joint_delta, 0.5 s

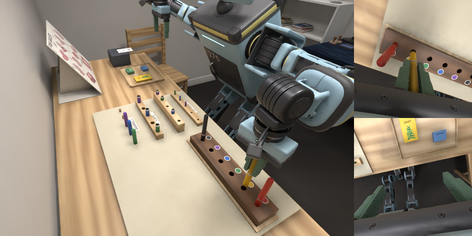R joints 150 52 -81 129 -56 102 -98, 339 -207 245, 0 0 -100, 0 -100 0, 110. L joints 141 83 -98 92 -88 101 -162, 444 566 132, 1 0 -100, 17 -99 0, 14. Torso joints 346. Base. Camera 759 741 534, -38 -68 -63, -88 47 2

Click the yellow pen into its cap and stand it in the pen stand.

L494504499505499494501487 B500500500
